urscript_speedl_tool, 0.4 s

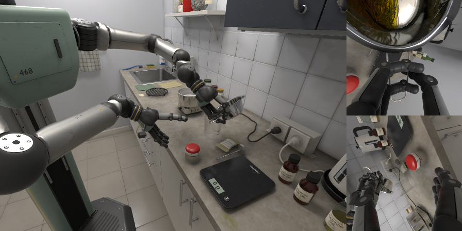R 0 381 562, 87 50 1, -49 85 18, 126, tips 0 -75 145, 23 74 147, 0 74 147, -23 74 147. L 197 326 567, 61 60 -51, 50 -80 -34, 0, tips 0 0 137, 23 22 112, 0 -16 148, -23 21 110. Camera 512, 0 48 87, 100 1 0

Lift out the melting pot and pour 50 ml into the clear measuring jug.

speedl(in_tool([0.000, 0.000, 0.000, 0.00, 0.00, 0.00]), a=5) # right
rq_move(0) # right
set_thumb([0.000, 0.000, 0.000]) # right
set_index([0.000, 0.000, 0.000]) # right
set_middle([0.000, 0.000, 0.000]) # right
set_ring([0.000, 0.000, 0.000]) # right
speedl(in_tool([0.000, 0.001, -0.002, -0.03, 0.00, 0.00]), a=5) # left
rq_move(255) # left
set_thumb([0.000, 0.000, 0.000]) # left
set_index([0.000, 0.000, 0.000]) # left
set_middle([0.000, 0.000, 0.000]) # left
set_ring([0.000, 0.000, 0.000]) # left
